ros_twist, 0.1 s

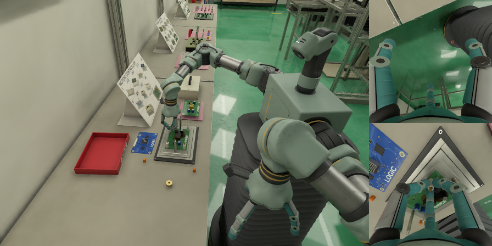R 493 -269 57, 0 0 -100, -100 -2 0, 8, tips 0 -11 146, 10 6 146, -11 5 146. L 299 397 311, 0 0 -100, 0 -100 0, 142, tips 0 82 147, 71 -41 147, -71 -41 147. Base. Camera 504 694 823, -7 -79 -61, -100 7 1

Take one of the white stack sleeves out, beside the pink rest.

right_twist: {linear: {x: -0.001, y: 0.000, z: 0.081}, angular: {x: 0.00, y: 0.00, z: 0.00}}
right_gripper: {position: 0.000}
right_thumb: {thumb_x: 0.000, thumb_y: 0.000, thumb_z: 0.000}
right_index: {index_x: 0.000, index_y: 0.000, index_z: 0.000}
right_middle: {middle_x: 0.000, middle_y: 0.012, middle_z: 0.002}
left_twist: {linear: {x: 0.000, y: 0.000, z: 0.000}, angular: {x: 0.00, y: 0.00, z: 0.00}}
left_gripper: {position: 0.142}
left_thumb: {thumb_x: 0.000, thumb_y: 0.000, thumb_z: 0.000}
left_index: {index_x: 0.000, index_y: 0.000, index_z: 0.000}
left_middle: {middle_x: 0.000, middle_y: 0.000, middle_z: 0.000}
cmd_vel: {linear: {x: 0.000, y: 0.000}, angular: {z: 0.00}}
